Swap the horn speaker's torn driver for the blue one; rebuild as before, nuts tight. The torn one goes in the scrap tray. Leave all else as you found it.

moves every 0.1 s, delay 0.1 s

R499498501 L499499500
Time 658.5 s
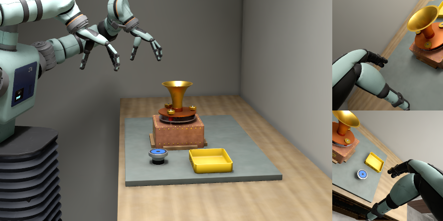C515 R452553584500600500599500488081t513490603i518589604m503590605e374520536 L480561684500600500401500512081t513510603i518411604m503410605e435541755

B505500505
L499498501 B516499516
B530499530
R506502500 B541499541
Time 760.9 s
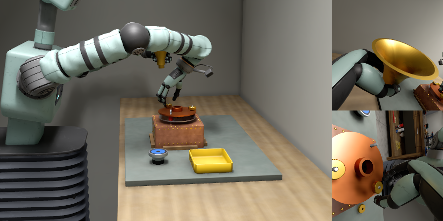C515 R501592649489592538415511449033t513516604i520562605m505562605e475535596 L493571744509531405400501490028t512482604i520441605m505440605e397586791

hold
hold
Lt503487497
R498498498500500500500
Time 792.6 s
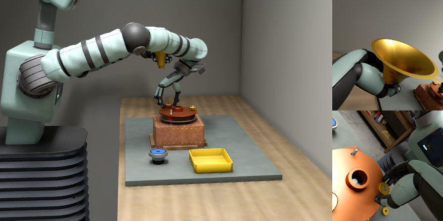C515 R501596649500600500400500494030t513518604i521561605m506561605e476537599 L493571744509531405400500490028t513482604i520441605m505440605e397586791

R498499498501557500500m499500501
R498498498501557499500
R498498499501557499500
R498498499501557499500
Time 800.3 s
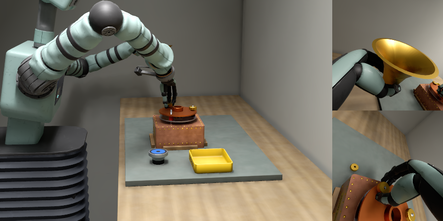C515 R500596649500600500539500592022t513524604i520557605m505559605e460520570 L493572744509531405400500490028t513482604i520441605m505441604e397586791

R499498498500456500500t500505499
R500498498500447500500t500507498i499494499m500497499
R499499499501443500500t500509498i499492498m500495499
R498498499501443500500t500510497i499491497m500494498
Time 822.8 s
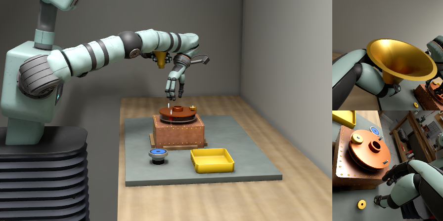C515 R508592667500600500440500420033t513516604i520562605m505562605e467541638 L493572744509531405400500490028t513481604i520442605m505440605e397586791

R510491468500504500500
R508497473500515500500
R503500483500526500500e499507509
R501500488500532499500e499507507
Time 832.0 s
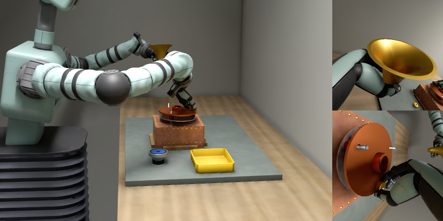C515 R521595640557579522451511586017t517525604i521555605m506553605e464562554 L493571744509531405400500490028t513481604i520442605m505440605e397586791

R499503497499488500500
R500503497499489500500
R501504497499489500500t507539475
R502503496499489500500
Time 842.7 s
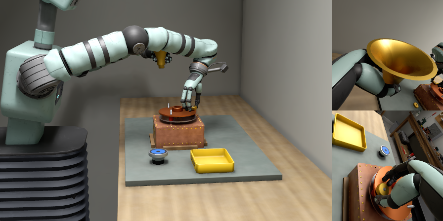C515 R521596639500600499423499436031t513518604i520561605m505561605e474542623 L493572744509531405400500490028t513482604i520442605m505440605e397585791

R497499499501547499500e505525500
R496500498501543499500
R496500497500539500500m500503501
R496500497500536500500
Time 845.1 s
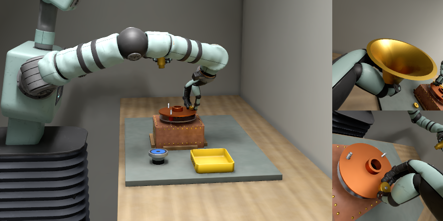C515 R521596639500600500427501568018t512526603i520555605m505558605e476539593 L493572744509531405400500490028t513482604i520442605m505440605e397585791

R497499498499446500500
R496498499499456500500
R496498499499464500500
R495499499499468500500
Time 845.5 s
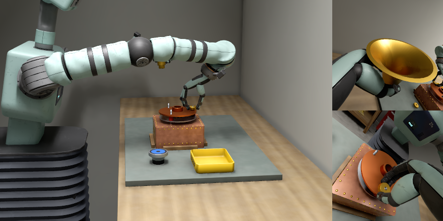C515 R521596639500600500400500506018t512525604i520554605m505557605e477547616 L493572744509531405400500490028t512481604i520442605m505440605e397585791

R495499499499463499500e492504530
R495499498500453500500t502518494i499494498m499492497e492492522
R495498497499446500500e494478504 Lt503487497
R496498497499443500500e494470491
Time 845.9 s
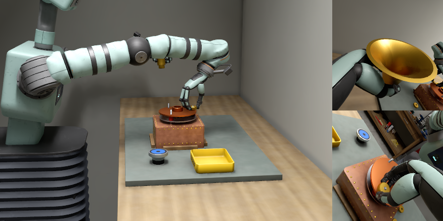C515 R521596640500600500418500442018t515523604i520554604m505554604e474543623 L493572744509531405400500490028t512481604i520442605m505440605e397585791

R496498497500442500500m500495498
R496498497500441500500
R496498497500442499500t498518494i499495499
R496498497500443499500t497518494
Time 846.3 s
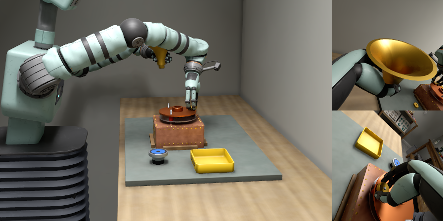C515 R521596640500600499493499400018t517523604i520554605m505554604e471529614 L493572744509531405400500490028t513481604i520442605m505440605e396585791

R497498497500442500500t496518494
R497498497500442501500t496519493m501496499
R497498497500442500500i499494498
R497498497501443500500
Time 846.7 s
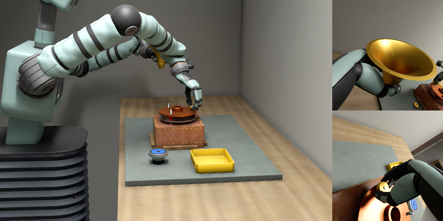C515 R521596640500600499572499431018t516524604i520555605m505555605e468520598 L493572744509531405400500490028t513481604i520442605m505440605e397585791

R497499496501443501500t495518494
R497499496501443501500
R498499497501442501500
R498499497501442501500t496515494i498491497m499492497
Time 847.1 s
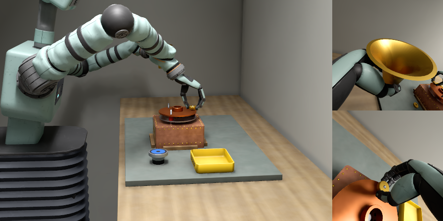C515 R520596640500600498599501510018t514526603i521557605m506557605e464523576 L493571744509531405400500490028t513481604i520442605m505440605e397585791

R498498497502454500500
R499498497502476499500
hold
hold
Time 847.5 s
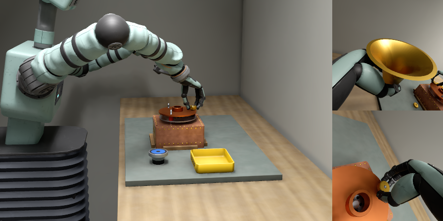C515 R520596640501600499586500551018t514526603i521557605m505557605e463527568 L493572744509531405400500490028t513481604i520442605m505440605e397585791

hold
Rt498508498i499495499m500495499
R498498497501503500500t500501500i500499500m500499500
R498499498501524501500t500499500i500501500m500501500
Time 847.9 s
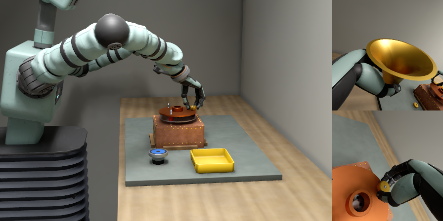C515 R520596639501600499587500549019t514526603i521558605m505558606e463527568 L493572744509531405400500490028t513481604i520442605m505440605e397585791

R498499498501547501500t500499500i500501500m500501500
R498498500500556499500t500498500i499501500m500502500
R498498501500557499500t500497500i499501500m500503500
R499498501500557499500i500502500
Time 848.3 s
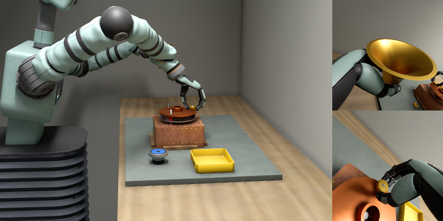C515 R520596639499600500597500474024t513523603i520560605m505560606e466521584 L493571744509531405400500490028t513481604i520442605m505440605e397585791

R499498500500557499500t500498500i500501500
R499498499500557499500i500499500
R499498499500558500500
R498499500500558500500t501502500
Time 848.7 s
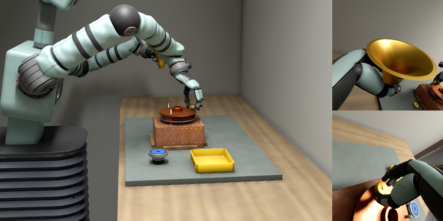C515 R521596639500600500542500409029t512519604i520560605m505561606e469523605 L493571744509531405400500490028t513481604i520442605m505440605e397585791

R498499500500557499500t502503499
R499499499500556500500
R499499498500556500500t502504499
R499499498500557499500
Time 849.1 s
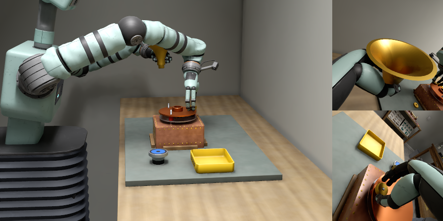C515 R521596640500600499457499410029t512520603i520560605m505561606e472534619 L493572744509531405400500490028t513481604i520442605m505440605e397585791

R499499498500556499500t503505499
R498500497501549500500
R496500497501542500500t503505499e505524502
R495499498500539499500e505512495
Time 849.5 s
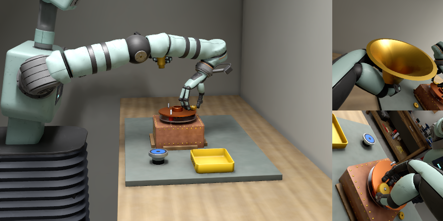C515 R521596639500600500407500464026t514522603i520560605m505560605e475547623 L493572744509531405400500490028t513481604i520442605m505440605e397585791

R496500498500537500500t501504499e505508485
R496501497501536500500e508499472
R496500496501536500500e505490461
R496499496500542499500t500503500
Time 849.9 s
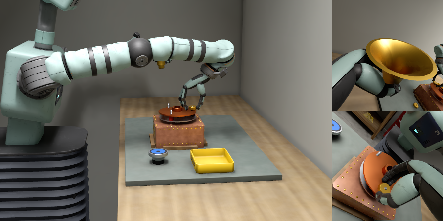C515 R521596639500600499402500519025t515523603i520560605m505561605e477545612 L493572744509531405400500490028t513481604i520442605m505440605e397585791

R497498497500548499500t500502500
R497497499502553499500t499501500
R497497500502556499500t499499501
R497497500502558499500t499498501
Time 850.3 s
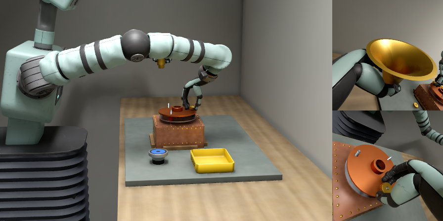C515 R521596639500600498444502583024t514524603i520560605m505561606e474537587 L493571744509531405400501490028t513481604i520442605m505440605e397585791

R498497500501558499500
R498497500501558499500e476470474
R498497501502557498500t499498501i500499500
R498497500502539498500t499497501
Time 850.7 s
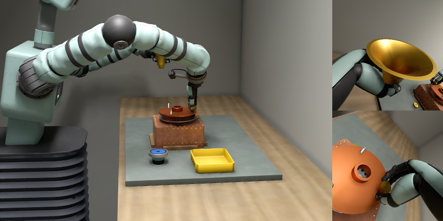C515 R521596639499600498528502596026t514522604i521560605m505562606e464523575 L493571744509531405400500490028t513481604i520442605m505440605e397586791

R497497500502515499500t499504500i499496500m500496499
Rt500512497i499493499m500493498
R500498498500498500500t501519494i498490498m500490497
R499498498500482500500i499491497m500491497
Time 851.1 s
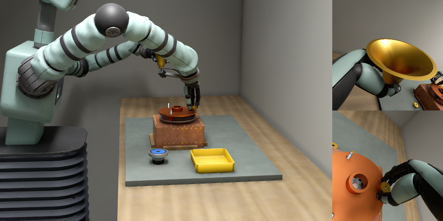C515 R520596639500600500540501592019t514527603i520557605m505559605e462520575 L493572744509531405400500490028t513481604i520442605m505440605e397585791

R499498498500461499500t501516495i499490497m500490497
R500498498500448500500
R499498498500443500500
R499498499500442500500
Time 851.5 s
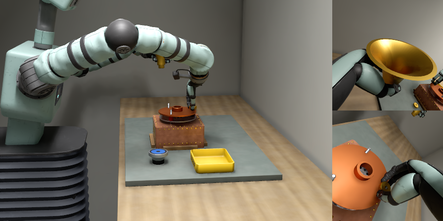C515 R521596639501600499470501595017t514527604i521556605m505559605e471533579 L493571744509531405400500490028t513481604i520442605m505440605e397585791

R498499500500443501500
R498499499500444501500
R497499499499445500500
R496498500499450500500
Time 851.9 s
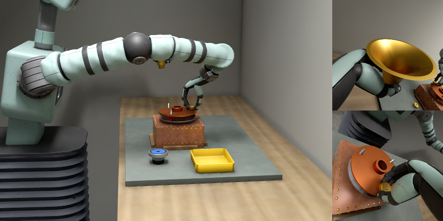C515 R521596639501600500408501540017t513527604i520554604m505558605e478543603 L493572744509531405400500490028t513481604i520442605m505440605e397585791

R496498500499458501500
R495498500500463500500t501517494i499495499
R494498500500460499500e493502533
R494498499499451500500e491492526
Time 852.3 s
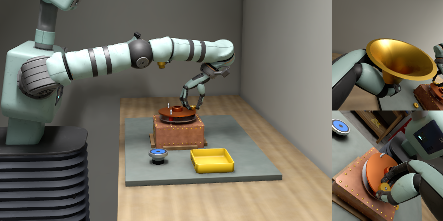C515 R521596639500600501402500479017t515525604i520554605m505556605e476548621 L493571744509531405400500490028t513481604i520442605m505440605e397585791

R494498498498445500500t498517493e493478508
R494498498499443500500e494469491
R495498498500442500500
R495498497500442500500t496519493m500495498
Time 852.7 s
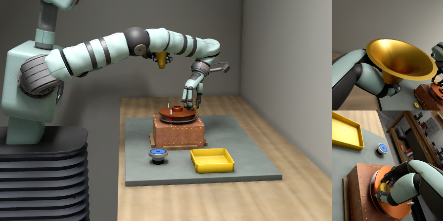C515 R521596640500600500451499413018t516524604i520553605m505555604e473535620 L493572744509531405400500490028t513481604i520442605m505440605e396585791

R495497498500442499500 Lt500487497
R495497498500442500500t495519494i499496499m500496499
R495498497500443500500m500496498
R495498496500443500500
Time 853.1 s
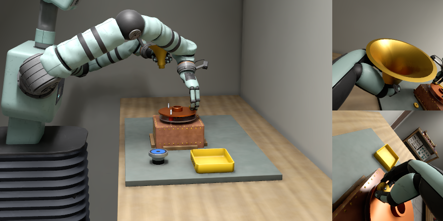C515 R521596640500600499535499406018t516524604i520554605m505555605e469523607 L493572744509531405400500490028t512481604i520442605m505440605e396585791

R495498496500442500500t494518494
R496498495501442501500e494497450
R496498495501443501500
R497498495501443500500 Lt503487497m500507498
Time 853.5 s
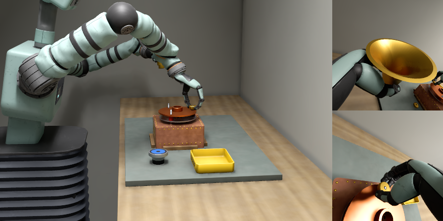C515 R521596640500600499594500467018t516526604i521555605m505557605e466520587 L493572744509531405400500490028t512481604i520442605m505440605e396585791

R497498495501443501500
R497499495500442501500i498492497m500492497
R498498495501453500500
R499498496502476499500
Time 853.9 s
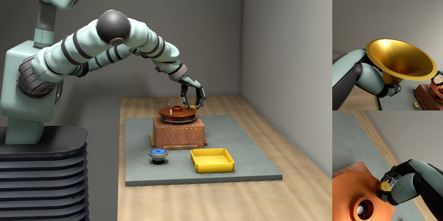C515 R520596640500600498589501546018t514527604i521557605m505559605e463526569 L493571744509531405400500490028t513482604i520442605m506441605e397585791

hold
hold
Rt496512495i499493498m500492497
R499498496501503500500t498505498i500497499m500497499
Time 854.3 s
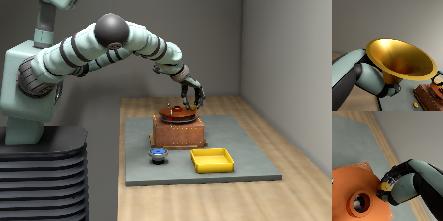C515 R520596640501600499586500551018t514527604i521556605m505558605e463527568 L493572744509531405400500490028t513482604i520442605m506441605e397585791

R499498496500524501500t500499500i500501500m500501500
R499499497500547501500t500499500i499501500m500501500
R499498498501556499500t500498500i499501500m500502500
R499498499500557498500t500498500i499501500m500503500
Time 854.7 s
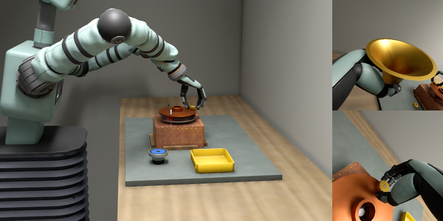C515 R520596639499600500600501496023t514524604i521559605m505560605e465522578 L493571744509531405400500490028t513482604i520442605m506441605e397585791

R499498499500558499500t500498500i500502500
R498498500500558499500m500501500
R498499500500557500500i500501500m500499500
R499499500500557500500i500499500
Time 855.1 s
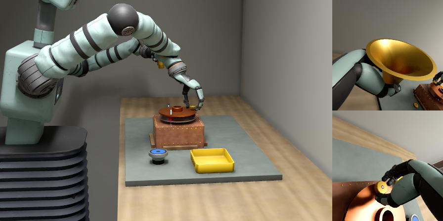C515 R520596639500600500561500421028t513521604i521561605m505562605e469521600 L493572744509531405400500490028t513482604i520442605m506441605e397585791

R499499499500557500500
R499499499500557500500t502502499
R499499499500557500500t503503499
R499499498499557500500t503504499
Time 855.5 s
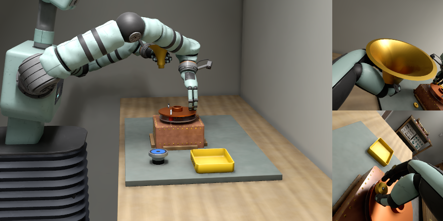C515 R521596639500600500477500403028t513520604i521560605m505561605e472530616 L493572744509531405400500490028t513482604i520442605m506441605e397585791

R498499497500556500500
R498499497500555499500t502505499
R498499497500552499500
R497499498501548499500t502506499e505525502
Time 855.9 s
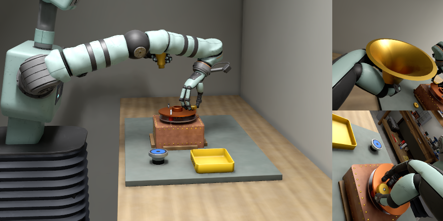C515 R521595639500600499412500452027t515521604i521560605m505561605e475545623 L493572744509531405400500490028t513482604i520442605m506441605e397585791

R496499497501543500500
R496500497500538500500t501504500e506504479
R496500496500536500500e506494467
R496499496500538500500
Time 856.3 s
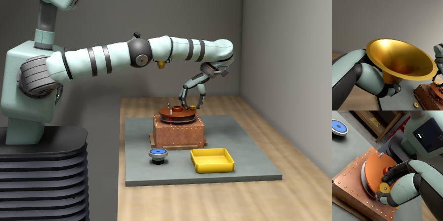C515 R521596639500600499401500511024t515523604i521560605m505561605e477546615 L493572744509531405400500490028t513482604i520442605m506441605e397585791

R496499497501544499500
R496498498501550499500t500502500
R497497500501554499500t499499500
R498497500501556498500
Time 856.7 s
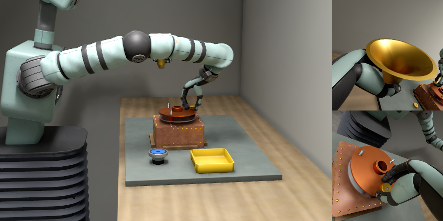C515 R521596639500600498434501575023t516525604i521560605m505561605e475538591 L493571744509531405400500490028t513482604i520442605m506441605e397585791

R498496500502557498500t499498500
R498496500502557498500t499498500e476474463
R498497500501557499500m500499500e475467480
R498497500502552499500t498500501i499497500m501500500
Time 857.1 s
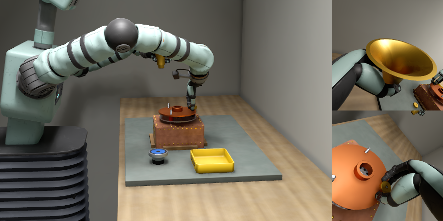C515 R521596639499600498516502599026t515523604i521560605m505562605e466526575 L493571744509531405400500490028t513482604i520442605m506441605e397585791

R498497500502530498500t498498501i499499500m500499500
Rt499504499i499497499m500497499
R499498499500500500500t500511497i499494499m499494498
R499498498500493500500t502518494i499491498m500491497
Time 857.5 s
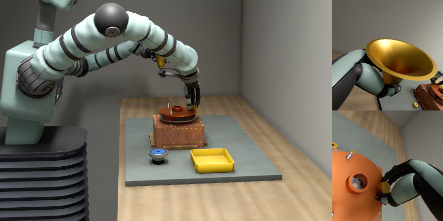C515 R520596639500600499541501591021t513525603i520558605m505560605e462520575 L493572744509531405400500490028t513482604i520442605m506441605e397585791

R499498499500473500500i499491498
R499498498500454500500t501515495i499490497m500491497
R499498498500446500500t501513496i499491498m500492498
R498498499500444500500t501514495i498490497m500491497
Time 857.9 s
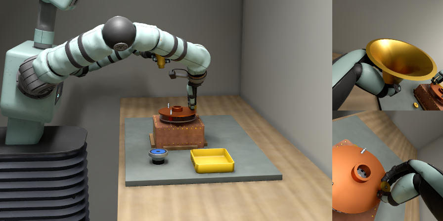C515 R521596639500600499483501599018t513527603i521557605m505559605e469532577 L493572744509531405400500490028t513482604i520442605m506441605e397585791

R497498500500443501500
R497499499500443501500t501515495
R497499499500443500500i499491498
R496498499499446500500
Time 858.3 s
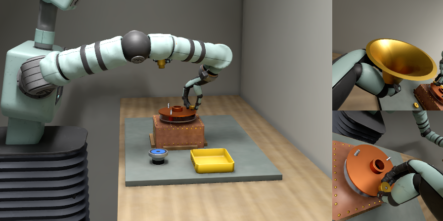C515 R521596639501600500414501551018t512526604i519556605m505558604e477542599 L493572744509531405400500490028t513482604i520442605m506441605e396585791

R496498499499454501500
R495498499499462501500
R494498499500465499500t503518494i499494498m500493498
R494498499500458499500
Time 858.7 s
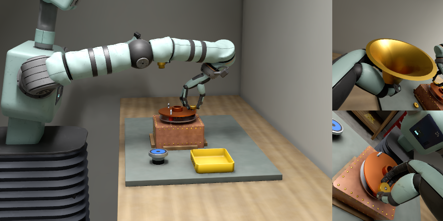C515 R522596639500600501400500491018t513525604i520555605m505557604e476548619 L493572744509531405400500490028t513482604i520442605m506441605e396585791

R494498497499449500500
R494498497498444500500
R495498497498442500500e493469492
R495497496499442500500t499518494m500496499
